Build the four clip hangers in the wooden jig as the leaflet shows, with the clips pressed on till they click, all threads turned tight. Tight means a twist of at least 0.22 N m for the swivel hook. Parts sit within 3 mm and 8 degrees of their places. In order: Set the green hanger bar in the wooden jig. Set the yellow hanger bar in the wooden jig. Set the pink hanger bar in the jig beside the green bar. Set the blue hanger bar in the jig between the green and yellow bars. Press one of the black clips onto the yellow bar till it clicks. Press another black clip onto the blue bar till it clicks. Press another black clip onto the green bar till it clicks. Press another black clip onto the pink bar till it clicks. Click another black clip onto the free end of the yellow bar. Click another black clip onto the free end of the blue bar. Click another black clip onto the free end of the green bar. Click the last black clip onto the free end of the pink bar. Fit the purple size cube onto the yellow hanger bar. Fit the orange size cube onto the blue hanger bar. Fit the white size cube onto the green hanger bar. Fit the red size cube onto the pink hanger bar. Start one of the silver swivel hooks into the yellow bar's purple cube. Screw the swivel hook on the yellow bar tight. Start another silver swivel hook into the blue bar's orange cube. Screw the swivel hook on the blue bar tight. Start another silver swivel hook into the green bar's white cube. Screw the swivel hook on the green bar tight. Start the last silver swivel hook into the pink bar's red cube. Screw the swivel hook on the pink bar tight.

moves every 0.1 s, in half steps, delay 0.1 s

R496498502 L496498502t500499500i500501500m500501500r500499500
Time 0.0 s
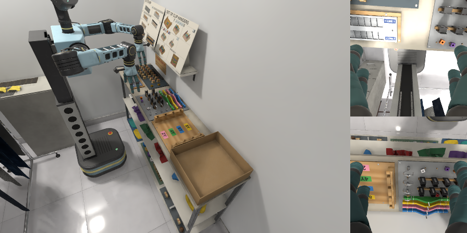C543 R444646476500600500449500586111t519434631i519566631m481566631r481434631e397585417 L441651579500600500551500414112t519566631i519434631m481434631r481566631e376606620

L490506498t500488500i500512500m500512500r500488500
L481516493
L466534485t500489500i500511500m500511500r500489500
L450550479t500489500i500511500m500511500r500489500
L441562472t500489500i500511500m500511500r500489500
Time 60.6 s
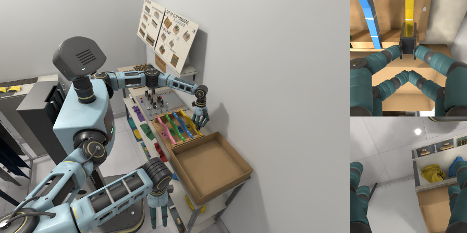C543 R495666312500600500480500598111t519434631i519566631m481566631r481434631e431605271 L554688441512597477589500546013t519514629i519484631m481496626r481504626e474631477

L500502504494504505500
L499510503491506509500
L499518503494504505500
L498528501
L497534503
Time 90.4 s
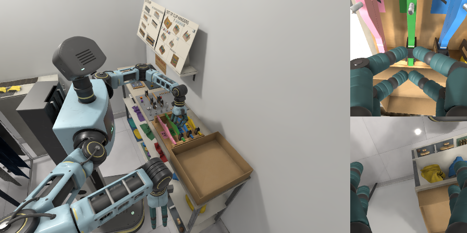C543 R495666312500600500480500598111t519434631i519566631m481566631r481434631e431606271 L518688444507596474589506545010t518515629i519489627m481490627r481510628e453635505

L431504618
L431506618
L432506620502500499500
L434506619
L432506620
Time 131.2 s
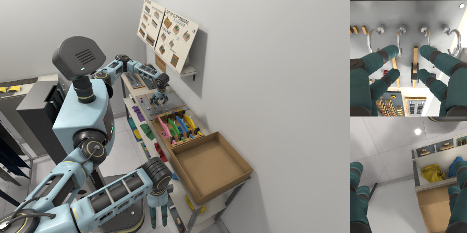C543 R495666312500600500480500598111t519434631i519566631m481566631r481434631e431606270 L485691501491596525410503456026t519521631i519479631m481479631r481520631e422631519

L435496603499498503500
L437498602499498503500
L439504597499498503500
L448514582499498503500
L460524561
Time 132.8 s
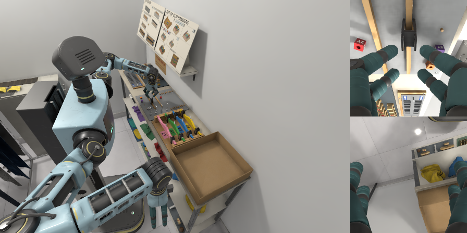C543 R495666312500600500480500598111t519434631i519566631m481566631r481434631e431606270 L466701530488597523411500454026t519522631i519479631m481479631r481521631e399629519

L497520499
L497512499t500495500i500505500m500505500
Lt500495500i500504500m500505500r500496500
L499502498t500499500i500499500r500496501
Lt500491496i500514495m500513495r500488496
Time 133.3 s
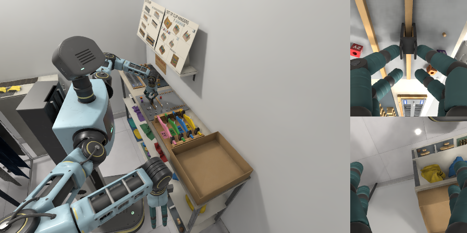C543 R495666312500600500480500598111t519434631i519566631m481566631r481434631e431606270 L466704530488597523411500454018t519516632i519482631m481485631r481516631e399630519

Lt500475486i500537478m500534478r500467479
Lt500465476i500549458m500544459r500456460
Lt500469480i500546463m500534470r500466471
Lt500471482i500546464m500532473r500468473
L497496499r500467473
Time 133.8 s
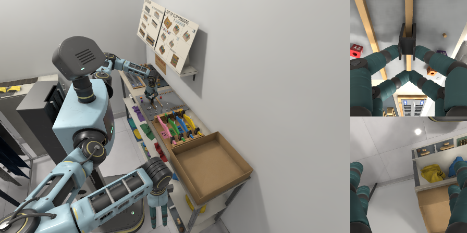C543 R495666312500600500480500598111t519434631i519566631m481566631r481434631e431606270 L466704530488597523411500455014t519513629i519483631m481496626r481505627e399630519

L497482499t500470482i500547462m500533472r500467472
L497464499t500466477i500551453m500537464r500462464
L499440494t500463472i500553444m500540455r500459456
L502424486t500462471i500553442m500541454r500459454
L507420472i500553441m500541453r500459453
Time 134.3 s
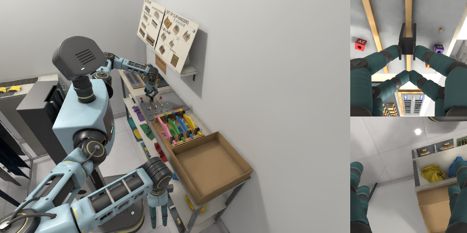C543 R495666312500600500480500598111t519434631i519566631m481566631r481434631e431606270 L466697530488597523411500455013t519513629i519483631m481497626r481505627e398629519

L512426459
L516440449
L518452439
L523464425
L527474410
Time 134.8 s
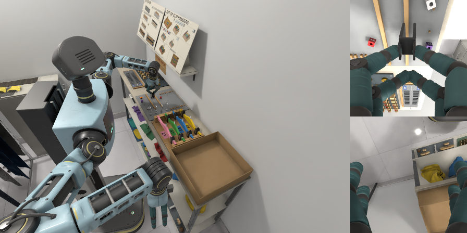C543 R495666312500600500480500598111t519434631i519566631m481566631r481434631e431606270 L470682519489597524411500455013t519513629i519483631m481497626r481505627e400628519

L533486394
Re500500500 L536494384e581498500
L538500379
L538502377
L537506375
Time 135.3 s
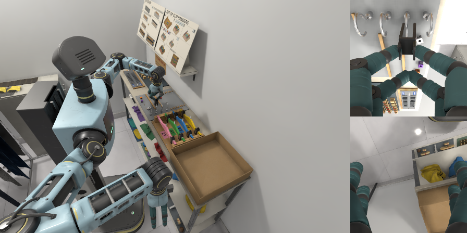C543 R495666312500600500480500598111t519434631i519566631m481566631r481434631e431606270 L479680492488596524411500455013t519513629i519483631m481497626r481505627e421629519

L536510378
L531520395
L524530418
L514538449
L506538475
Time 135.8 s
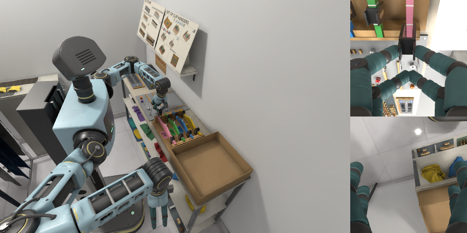C543 R495666312500600500480500598111t519434631i519566631m481566631r481434631e431606270 L487685470488596524411500455013t519513629i519483631m481497626r481505627e441631513

L499526494
L498512501
hold
Lt499463472i500553440
hold
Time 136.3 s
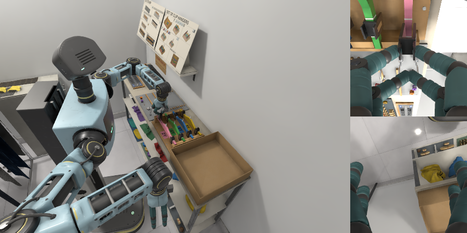C543 R495666312500600500480500598111t519434631i519566631m481566631r481434631e431606270 L487688470488596523411500455013t519513629i519483631m481497626r481505627e441632512

hold
L496502500505502496500
L495508498509504491500e504496498
L495516498509504491500e504498498
L497524497
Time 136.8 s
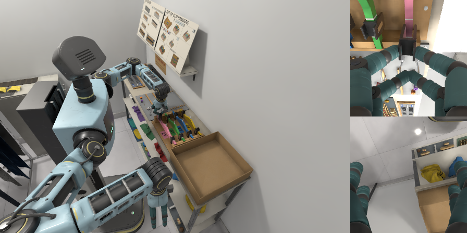C543 R495666312500600500480500598111t519434631i519566631m481566631r481434631e431606270 L487690469492596528410505456013t518513629i519483631m481497626r481505627e442632512

L497532499
L498536501
L498540501
L498538501
L498538501
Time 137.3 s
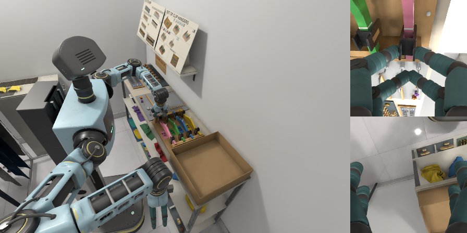C543 R495666312500600500480500598111t519434631i519566631m481566631r481434631e431606270 L487697469493596528410506456013t518513629i519483631m481497626r481505627e442634512

L498536501
L498532501
L496534502t502462469i500553443
L499534503
Lt501464472
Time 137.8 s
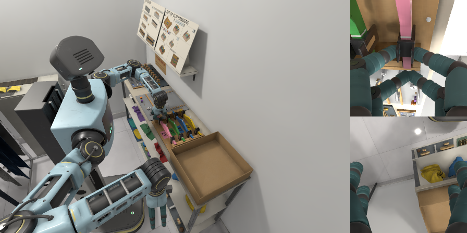C543 R494666312500600500480500598111t519434631i519566631m481566631r481434631e431606270 L486702469494596528410507456013t518510627i519481630m481497626r481505627e442636512

Lt500466475
hold
hold
L502516504
L502510504t501474483i500550461m500535467r500464467
L503504503t500490496i500521492m500514492r500485492
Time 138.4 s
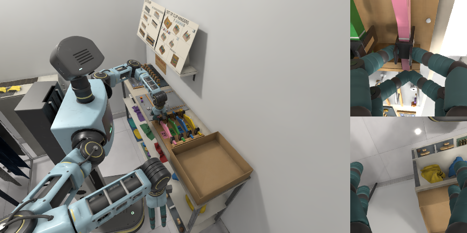C543 R494666312500600500480500598111t519434631i519566631m481566631r481434631e431606270 L486702469495596528410507457013t518509626i519480631m481497626r481505627e442636512

L503500503t500501500i500499500m500499500r500501500
L502500504t500502500i500496500m500497500r500503500
Lt500503500i500494500m500496500r500505500
Lt500510502i500492500m500486502r500513502
L498496501t500514504i500496500m500484503r500514503
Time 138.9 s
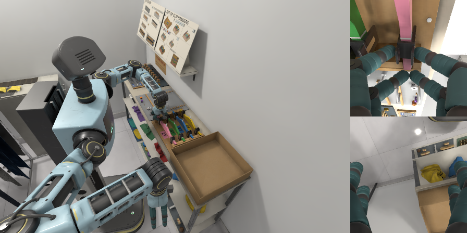C543 R495666312500600500480500598111t519434631i519566631m481566631r481434631e431606270 L487702469493596528410506457022t518514627i519476631m481493627r481510627e442636512

L498482501499496498500t501515504i500500501m500485503r500513503
L495464503498488496500t501501502i500504500m500495502r500503502
L487450515495464489500t500497501m500500502
L479444532491438480500i500505500m500502501
L466454555488414475500t500496500i500505500
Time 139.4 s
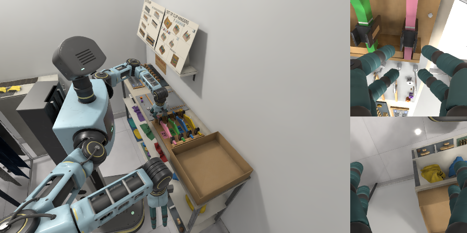C543 R495666312500600500480500598111t519434631i519566631m481566631r481434631e431606270 L485694471494597524421510440031t518523631i519476631m481479631r481520631e437634514

L455470574486398474500t500496499i500507498m500506498r500493498
L444488588485386476500t500485495i500522492m500523491r500477491
L439500597481378478500t500494498i500509497m500509497r500491497
L436508600480372481500t500503501i500496502m500494502r500506502
L434512601478370486500
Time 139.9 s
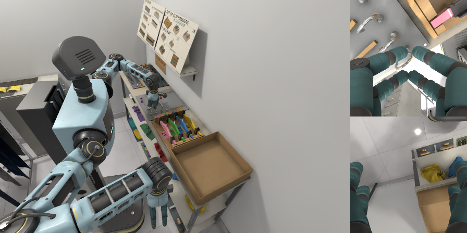C543 R495666312500600500480500598111t519434631i519566631m481566631r481434631e431606270 L475691488498600509489509401006t518513628i519491627m481492627r481507627e412631520

L435512603476370491500e371484478
L435512603474370497500t500502501e390492472
L435514603474370501500e411498469
L436518600472370506500
L440528594474378510500
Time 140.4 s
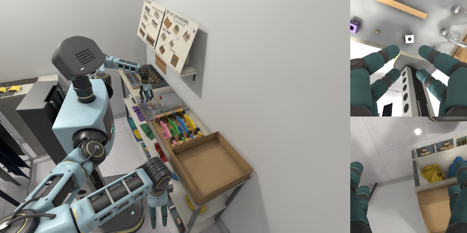C543 R495666312500600500480500598111t519434631i519566631m481566631r481434631e431606270 L459694513505599488585489449024t518520631i519480631m481480631r481519631e381627513

L448534582474386514500
L457546564476400515500
L469552547478412515500e501508502
L482552528484434512500
L492542512489454510500
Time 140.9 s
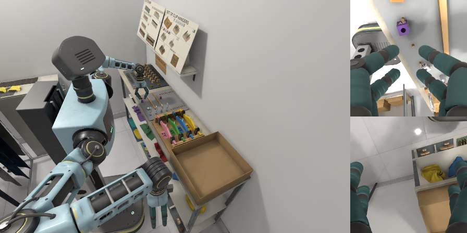C543 R495666312500600500480500598111t519434631i519566631m481566631r481434631e431606270 L450703526509596474598496519024t518520631i519480631m481480631r481519631e378627511

L496526502494476507500
hold
L499502498
hold
hold
L499512498
